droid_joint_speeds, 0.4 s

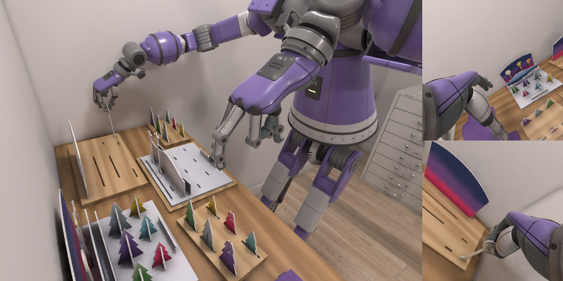R joints 48 65 -37 79 52 -44 9, 539 -502 949, 8 -22 -97, 100 0 8, 2, tips 15 37 125, 24 54 126, 7 54 125, -10 40 66. L joints 118 63 -95 125 65 -75 66, 462 202 1136, 0 0 -100, -100 0 0, 96, tips 15 12 123, 23 -106 124, 6 -106 125, -10 -41 66. Torso joints 508. Base. Camera 688 436 1337, -47 -71 -52, -84 54 3

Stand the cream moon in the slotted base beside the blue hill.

[0.02, 0.04, 0.02, 0.07, 0.02, -0.07, 0.02, 1.00, 0.003, 0.025, -0.012, -0.003, -0.011, -0.005, -0.002, -0.008, -0.006, 0.000, 0.000, -0.006, 0.00, 0.00, 0.00, 0.00, 0.00, 0.00, 0.00, 0.00, 0.000, 0.000, 0.000, 0.000, 0.000, 0.000, 0.000, 0.000, 0.000, 0.000, 0.000, 0.000, 0.000, 0.000, 0.000, 0.000]
